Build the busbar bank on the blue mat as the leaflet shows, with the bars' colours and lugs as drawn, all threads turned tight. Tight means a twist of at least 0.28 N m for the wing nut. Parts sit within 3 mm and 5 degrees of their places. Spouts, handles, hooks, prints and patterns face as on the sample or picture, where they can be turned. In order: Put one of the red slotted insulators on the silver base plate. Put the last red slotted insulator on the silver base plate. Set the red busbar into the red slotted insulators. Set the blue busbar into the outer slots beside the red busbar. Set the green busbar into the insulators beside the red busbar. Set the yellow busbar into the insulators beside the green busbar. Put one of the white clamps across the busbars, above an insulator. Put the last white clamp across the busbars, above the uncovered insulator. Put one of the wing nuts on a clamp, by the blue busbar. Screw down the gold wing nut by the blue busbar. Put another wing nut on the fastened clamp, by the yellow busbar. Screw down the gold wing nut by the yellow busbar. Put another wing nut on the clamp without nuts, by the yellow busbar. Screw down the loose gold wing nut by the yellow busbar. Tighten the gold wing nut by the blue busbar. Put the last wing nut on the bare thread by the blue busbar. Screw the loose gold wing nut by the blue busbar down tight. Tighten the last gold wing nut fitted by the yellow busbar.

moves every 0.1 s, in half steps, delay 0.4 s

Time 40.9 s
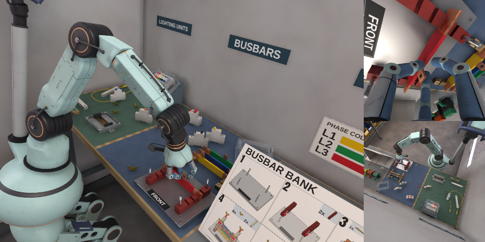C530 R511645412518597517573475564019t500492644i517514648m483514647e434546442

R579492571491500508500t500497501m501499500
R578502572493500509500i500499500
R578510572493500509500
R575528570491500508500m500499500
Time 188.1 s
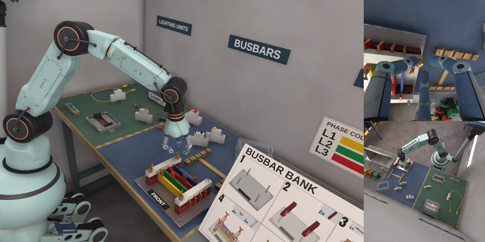C530 R508640439514599507591484540025t500479647i518510647m482510646e420547451

R508500499500536500500
R508500499500538500500
R508500499500538500500
R510502498500538500500
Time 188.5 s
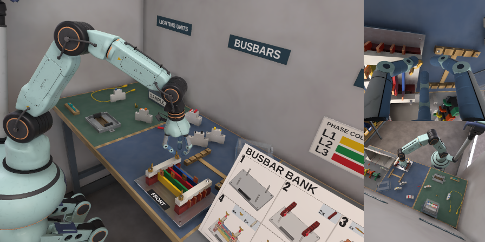C530 R508639439515599506594484532026t500479647i518510647m482511646e420547451

R510502498500538500500
R511502496500538500500t500504499
R513502497498536499500t500506498
R511502496498536499500t500508497
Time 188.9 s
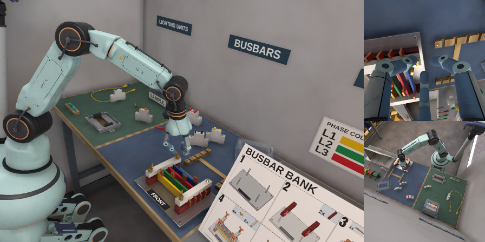C530 R510639438515599501599485504028t500476648i518510647m482511646e421548451

R511504496501538498500t500511497
R512504494501540498500t500512496
R512504494498538499500t500514496
R511504493498538499500t500515495
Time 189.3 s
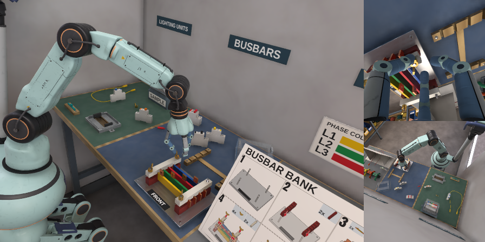C530 R511639437514599496596485476030t500472648i518510647m482511646e422549452

R511504493500538497500t500516495
R511504493500538497500t500518494
R511504493500538497500t500519494
R510504490498540499500t500520493
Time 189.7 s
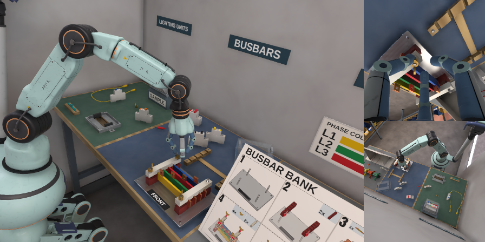C530 R511639436512599492585486450030t500472648i518510647m482511646e424549452

R512502489498540499500t500520493
R510502488498538496500t500521492
R508502486498538496500
R508502486498538499500t500522491
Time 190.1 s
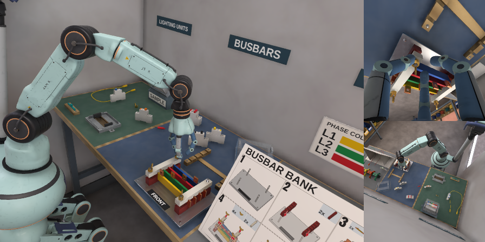C530 R511639435509599490567486427029t500474648i518510647m482511646e425550452

R510504485498538499500t500523491
R508504483498540499500t500523490
R505502484497540497500t500524490
R505502481497538497500t500524489
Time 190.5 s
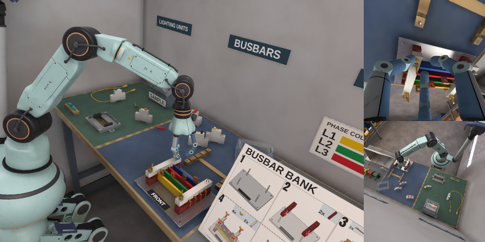C530 R510639434506599487544486411029t500474648i518510647m482511646e426551452

R505502481498538499500t500525489
R505502478498540499500t500526488
R504502480497540497500
R502502478497540497500t500527487
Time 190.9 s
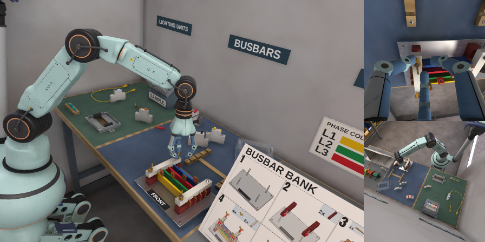C530 R510639433502599486517486403028t500475648i518510647m482511646e427552452

R502502476497540500500t500528487
R502502476497540500500t500528486
R499502476496540499500t500529486
R497502475496540499500t500530485m498498501
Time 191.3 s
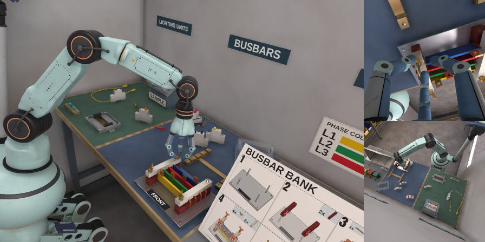C530 R509639433498599486489486402028t500475648i518510647m482511646e429553451

R497504475497542500500
R496504473497542500500t500531484
R493502474496542499500t500531484m497496500
R492502475496542499500
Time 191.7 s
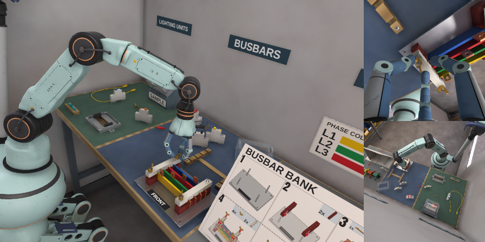C530 R508639433493599487462485409028t500475648i518510647m483512646e430554451

R489504476497542500500t500532483
R490504474497542500500m498495500
R501500493500494500500
hold
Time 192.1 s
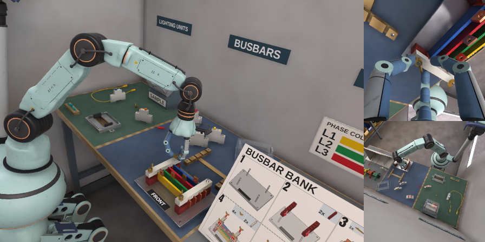C530 R507639433490599489437486424029t500475648i518510647m483512647e431555450

Rt500527484m502498499
Rt500525485m503499499
Rt500524486
Rt500523486m504500499
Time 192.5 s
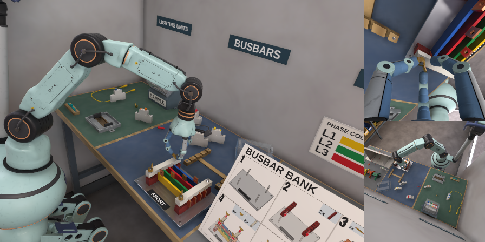C530 R507640434489599492429487431026t500480646i518510647m479509647e431555450

Rm504501499
Rt500522487m505501499
R495496481
Rt500521488m506501498
Rt500520489
Rm506502498
Rt500519489m507502498
R495496481500502500500t500519490
R496496479500508500500t500518490m507503498
R495496478497514500500m508503499
R496496476497516500500t500518491m508503498
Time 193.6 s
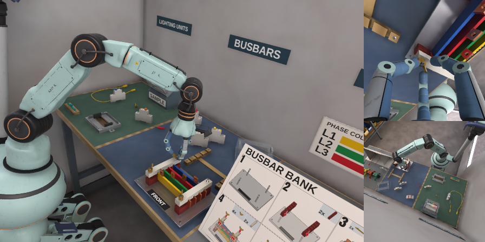C530 R507640434490599491431487429025t500482645i518510647m480509647e431555450

R497496475497516500500t500518491
R499496473497516500500m507503498
R499496473498516499500t500518491m507503498
hold
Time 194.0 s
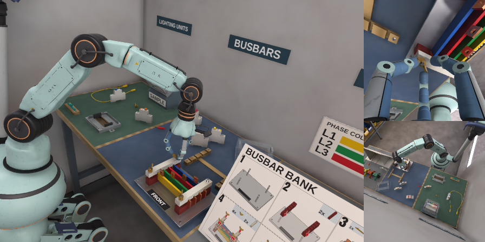C530 R507640434489599492426487434025t500481646i518510647m481510647e431555450

R500498472
Rt500518491
R500496472497504500500
Rm505501499
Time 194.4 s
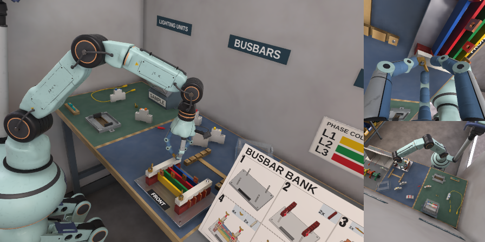C530 R507640434489599494420487441025t500480646i518510647m483511647e432556450

R500498474t500515492i502501500m503502499
R500498487
R499496504497502500500m502502499
R496476515497498500500t500513493m501502499
R490456522500494500500t500510495
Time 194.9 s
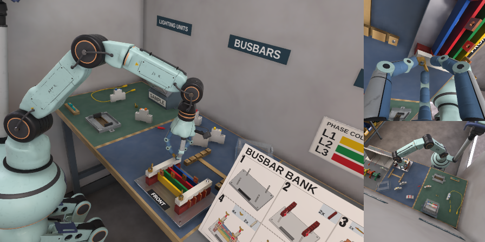C530 R507640434488599494420487441025t500480646i518510647m483511647e432556449

R477458551503480493500t500495503m497499501
R466470581504466483500t500487507m496498501
R458478597505460471500t500486506
R455486600506458464500
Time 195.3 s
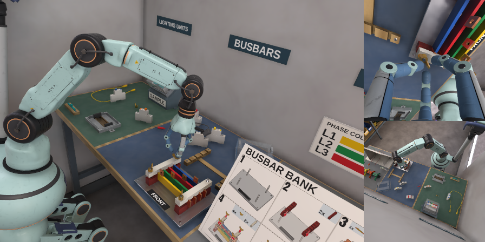C530 R506636436488599493421486441018t500492640i520511647m484513646e431555451

R455492597506458461500
R455492600506456461500t500498501
R455492600507458462500
R455492600508458465500
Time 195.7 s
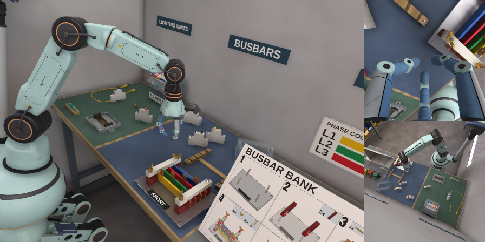C530 R499631454507600495437500422027t500480646i520511647m481511646e416545457

R457494599504458473500
R459498598501460483500
R461500599498460490500
R460500601497458495500
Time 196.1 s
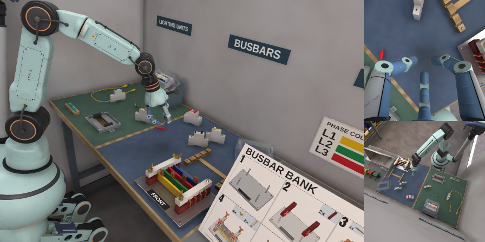C530 R490629477536593506468518407030t500477647i520511647m481511646e392536460

R460502601496458499500
R461502599493460502500
R463504604488460508500
R463506604483460515500
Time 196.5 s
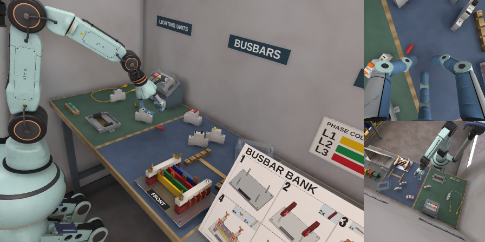C530 R480628498544588518501519402030t500477647i520511647m481511646e383534458

R463508604479460519500
R462510601476460524500
R462510601474460526500
R463512604476458524500
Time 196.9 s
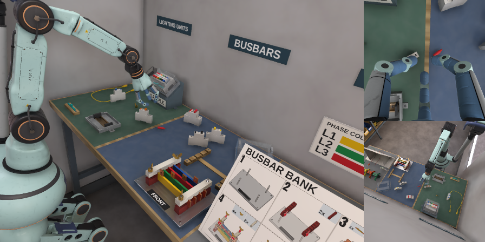C530 R471629521534591523530512405030t500477647i520511647m481511646e386535459

R464520599477458520500
R463532594478458518500
R468552582486458512500
R474570567495458506500
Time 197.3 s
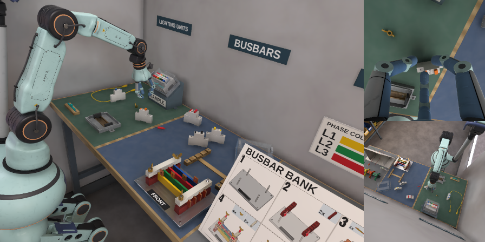C530 R462631543513599512557502418030t500477647i520511647m481511647e398541473

R480566548500466503500
R486552533502476501500
R493528515501488498500
R497508503501496498500
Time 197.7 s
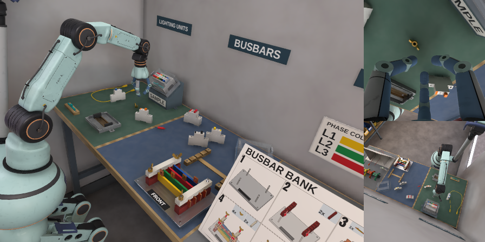C530 R455638560501600500578499437030t500477647i520511647m481511647e407553492

hold
hold
R492510488502500501500
R482522478504500501500
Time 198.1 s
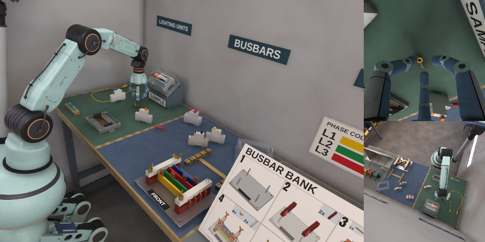C530 R452649568500600499589499454030t500477647i520511647m481511647e409559499

R487534482
R495544493
R500540500
R500528500
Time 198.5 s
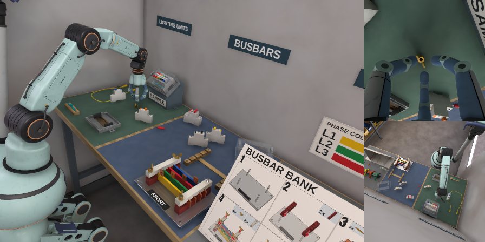C530 R450650566500600500589500454030t500477647i520511647m481511647e408558498

hold
R500502500
R500502500
hold
